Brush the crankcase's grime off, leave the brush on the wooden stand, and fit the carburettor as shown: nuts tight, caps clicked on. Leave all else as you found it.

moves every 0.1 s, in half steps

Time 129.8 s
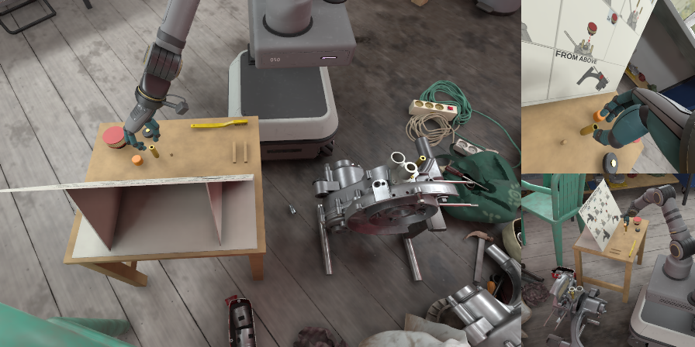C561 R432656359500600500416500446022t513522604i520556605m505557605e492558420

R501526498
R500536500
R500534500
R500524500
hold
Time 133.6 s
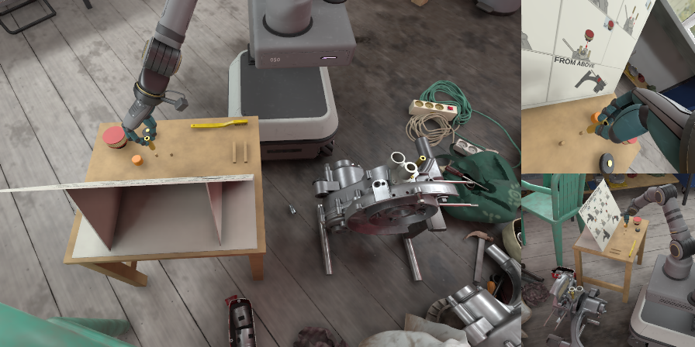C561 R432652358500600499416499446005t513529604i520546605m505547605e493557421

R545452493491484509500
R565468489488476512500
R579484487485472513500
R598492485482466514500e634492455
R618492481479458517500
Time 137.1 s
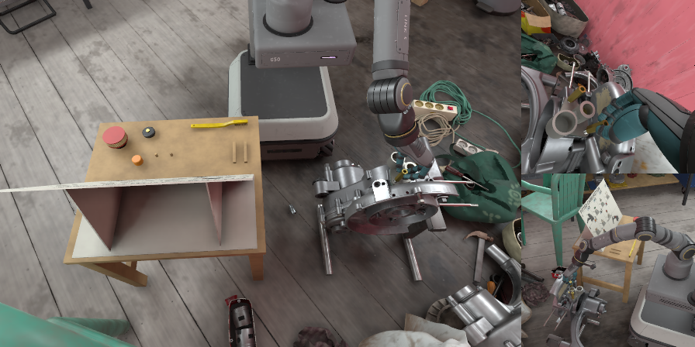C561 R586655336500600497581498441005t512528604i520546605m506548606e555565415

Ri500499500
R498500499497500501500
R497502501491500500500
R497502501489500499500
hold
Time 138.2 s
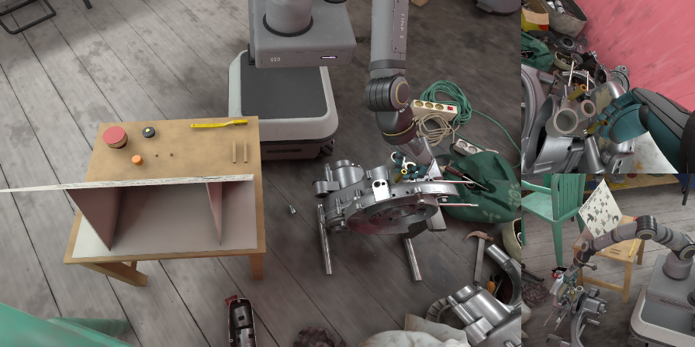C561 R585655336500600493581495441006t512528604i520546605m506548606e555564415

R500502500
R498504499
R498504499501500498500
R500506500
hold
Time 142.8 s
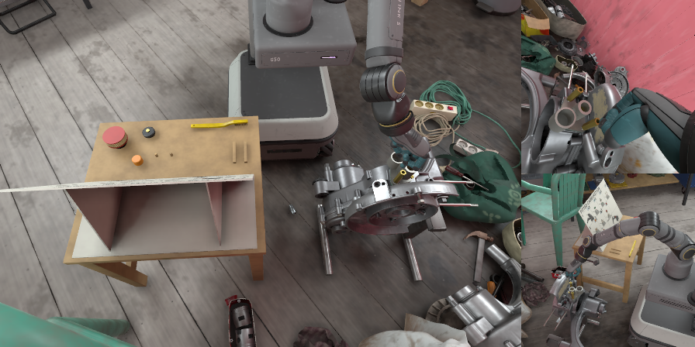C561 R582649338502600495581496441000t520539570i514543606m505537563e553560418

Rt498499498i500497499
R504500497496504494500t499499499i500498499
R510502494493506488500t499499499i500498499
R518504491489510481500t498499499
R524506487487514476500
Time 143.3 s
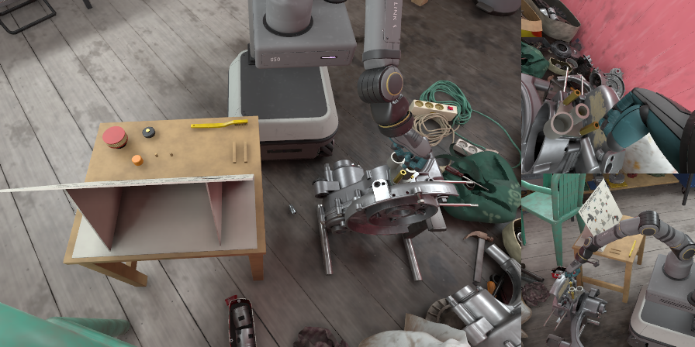C561 R584650336508599491578488439000t518538568i514540604m505536563e552560417

R527508486485516475500
R527514486485516475500
R519524489487512481500
R509534495
R499530511
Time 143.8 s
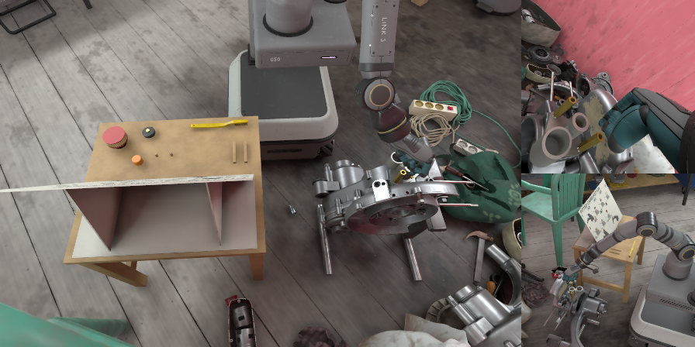C561 R589654334519596482571473434000t518538568i514540604m505536563e551562415

R491518520
R471506504
R461502479
R486500469
R515500478i500502501
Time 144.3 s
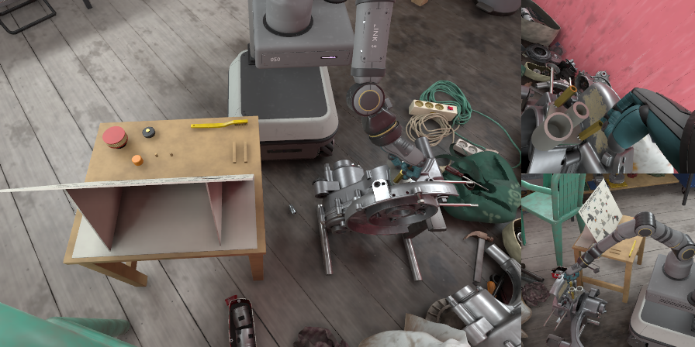C561 R585655333520596481570472434000t518538568i514543605m505536563e551563413

R526500510i500501501
R511498532i500498500
R482498516
R464498487
R486500473
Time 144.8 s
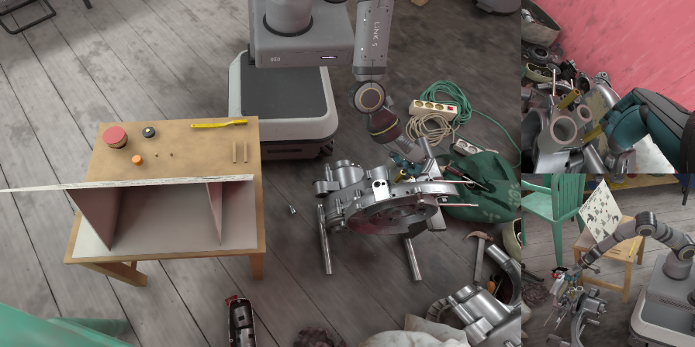C561 R585655334520596481570472434000t518538568i514544606m505536563e551562414

R516500481i500498500e510516494
R526500510
R514498531i500498499
R483498516
R465498485i500501500
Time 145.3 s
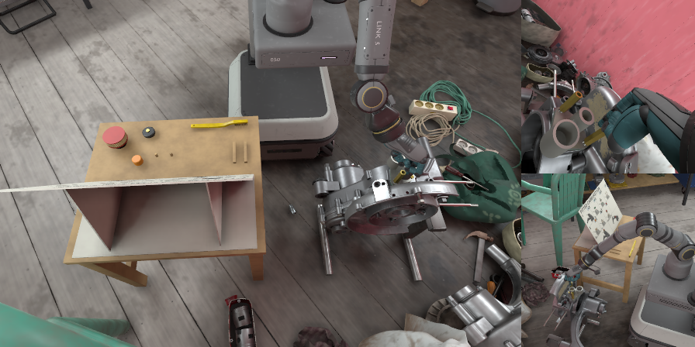C561 R587655336520596481570472435000t518537567i515539604m505536563e551563415

R486500473i500501500
R511500477
R522500510i500499500
R512498530i500501500
R483498516
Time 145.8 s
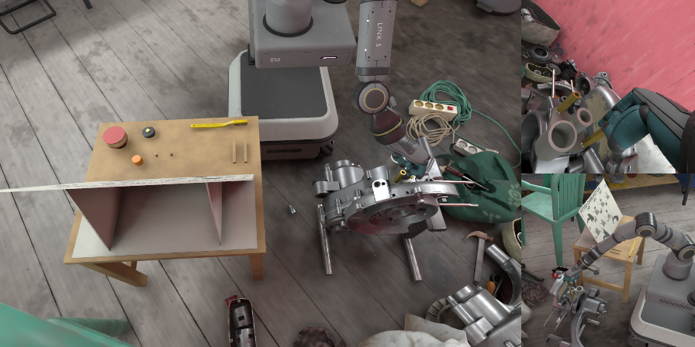C561 R588656334520596481570473434000t518537568i515539604m505536563e551563414

R467500486
R486500473i499502501
R514500480i499503501
R524500509i500496499e515500510
R512498530i500497499
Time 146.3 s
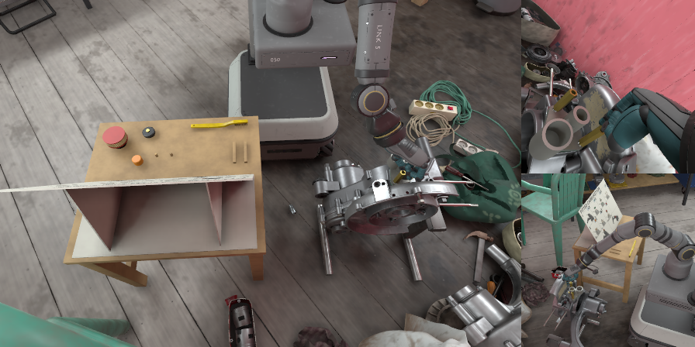C561 R588656334520596481570473434000t518537568i514541605m505536563e551564413

R483498516
R465498485
R486500473
R512500479
R526500510
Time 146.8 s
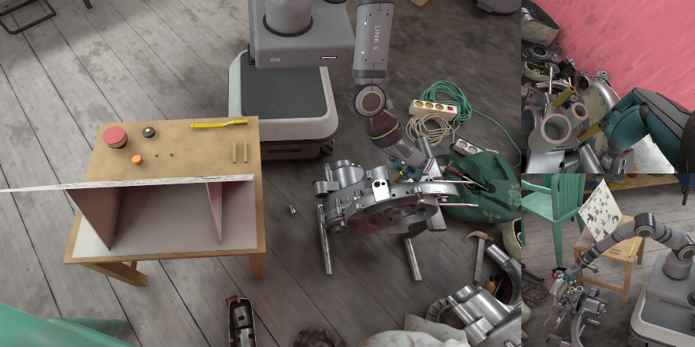C561 R587656333520596481570473434000t518537568i514540604m505536563e551564413

R514498531
R483498516
R466500488i500501500
R486500473
R513500477
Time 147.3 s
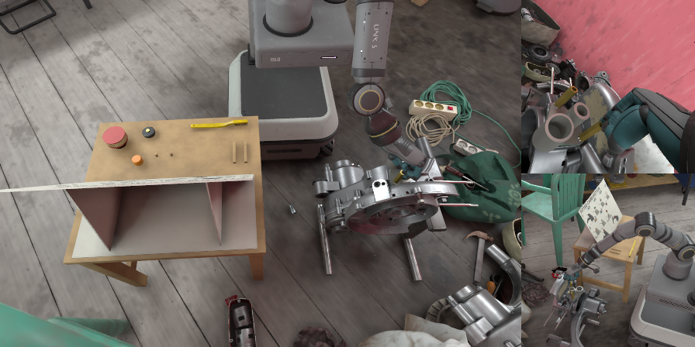C561 R586656333520596481570473434000t518537568i514541605m505536563e550563413

R523500509
R512498530i499500500
R483498516i499500500
R466500488i500501501e494504493
R486500473
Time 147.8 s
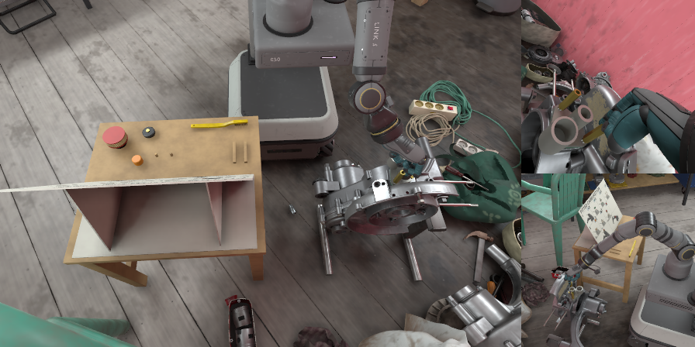C561 R586656334520596481570472435000t518537568i514543605m505536563e551563414

R512500479
R524500509i500498500
R514498531i500499500
R483498516
R465498485
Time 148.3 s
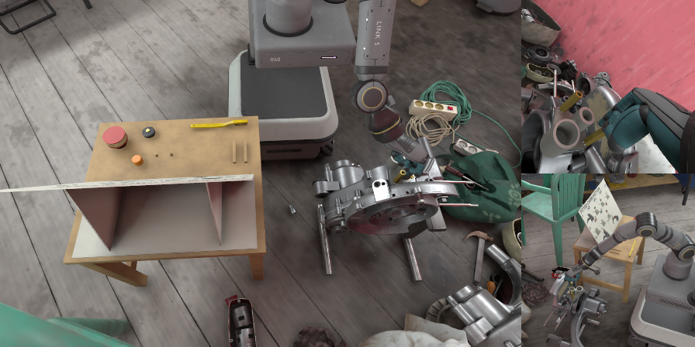C561 R587656335520596481570472435000t518537568i514541605m505536563e551563414

R486500473
R515500478
R526500510
R512498530
R483498516
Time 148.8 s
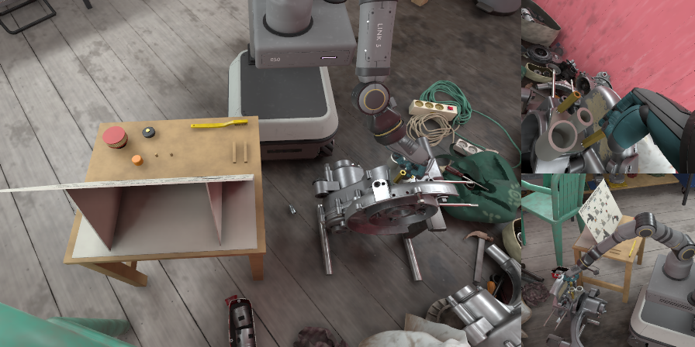C561 R588656335520596481570473434000t518537568i515540605m505536563e551563414

R466500488
R486500473
R514500480
R524500509i500497499e515500510
R512498530
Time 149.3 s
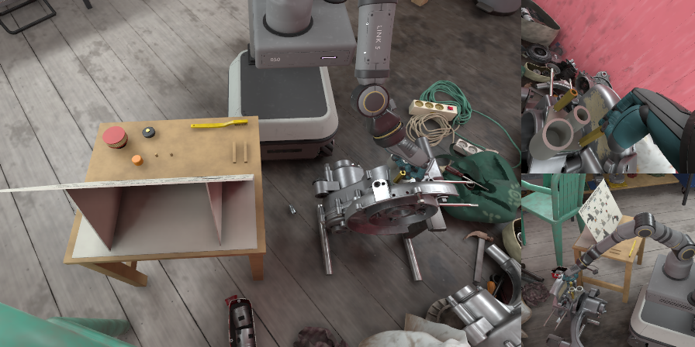C561 R588656334520596481570473434000t518537568i514540605m505536563e551564413

R483498516
R464498487
R486500473
R515500478
R524500509
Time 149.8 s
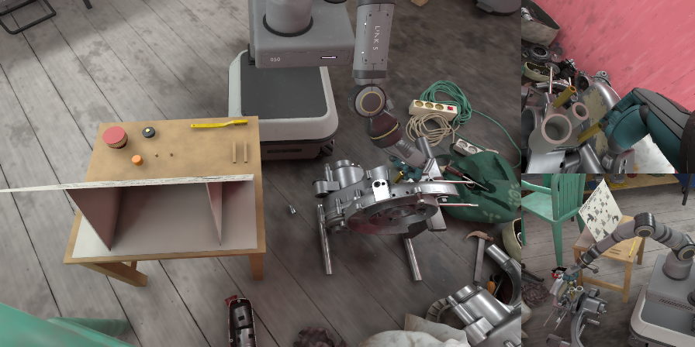C561 R586656333520596481570473434000t518537568i514541605m505536563e551564413

R514500531
R482498516
R466498488
R486500473
R514500480
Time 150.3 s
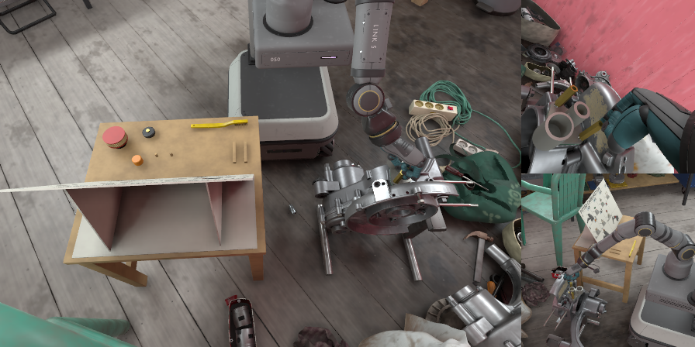C561 R585656333520596481570473434000t518537568i514542605m505536563e550563413

R524500509
R512498530
R484498515
R467498486e494504493
R486500473
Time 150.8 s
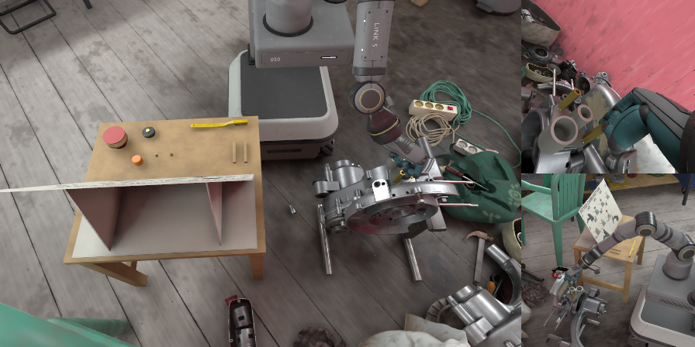C561 R586656334520596481570472435000t518537568i514543605m505536563e551563414

R516500476
R529500490
R524498496
hold
hold
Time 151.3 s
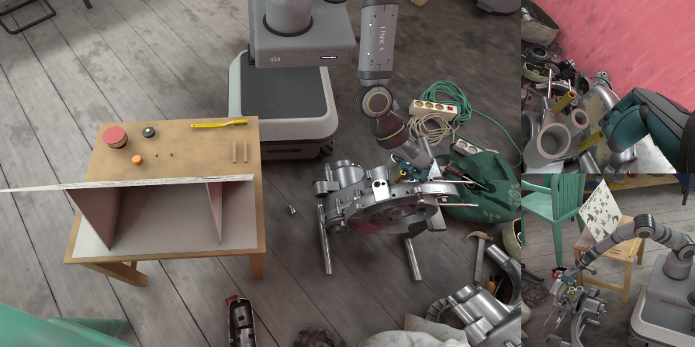C561 R589656332520596481570473434000t518537568i514540605m505536563e552565413

hold
hold
R494500522
R487500536
R471498519
R461498488
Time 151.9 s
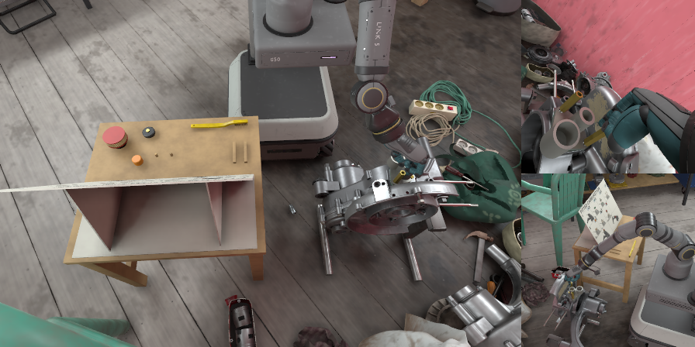C561 R587656335520596481570472435000t518537568i514540605m505536563e551563414

R486500473
R514500480
R524500509
R512498530
R483498516
